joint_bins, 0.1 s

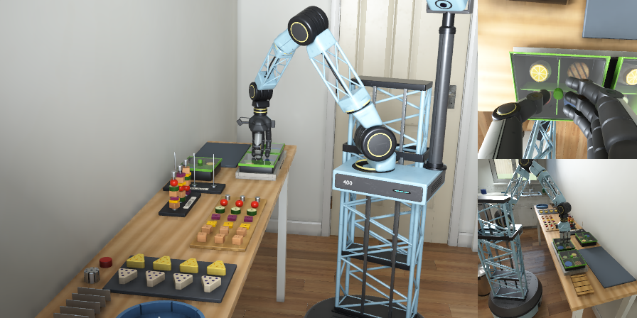R joints 57 29 -51 119 31 46 34, -22 -540 971, 0 -1 -100, -95 -33 0, 27, tips 0 -26 176, 30 23 178, 0 25 179, -30 23 178. Torso joints 477. Base. Camera 2299 716 1688, -83 -49 -27, -51 86 0

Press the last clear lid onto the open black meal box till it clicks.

128 128 128 128 128 128 128 47 128 128 128 128 128 128 128 128 128 128 128 128 128 128 128 128
